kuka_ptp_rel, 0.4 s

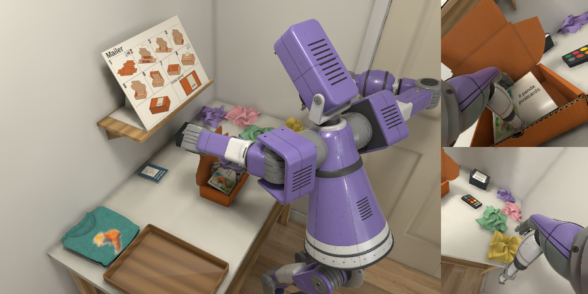R joints 67 95 -50 126 75 -48 23, 424 -338 998, 0 -1 -100, 97 26 0, 96, tips 15 -13 123, 21 106 124, 4 106 125, -13 107 122. L joints 105 26 -130 125 25 -105 147, 416 142 840, 22 15 -96, -82 -50 -27, 96, tips 15 12 123, 21 -101 124, 4 -102 125, -12 -101 122. Torso joints 451. Base. Camera -473 712 1875, 66 -40 -64, -51 -86 1

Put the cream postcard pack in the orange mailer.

R: PTP_REL {A1 0.00, A2 -0.10, A3 0.02, A4 -0.05, A5 -0.05, A6 -0.08, A7 0.01}
L: PTP_REL {A1 -5.52, A2 3.61, A3 4.16, A4 -3.99, A5 -2.38, A6 5.51, A7 -5.14}
L: GRIP(83.0)
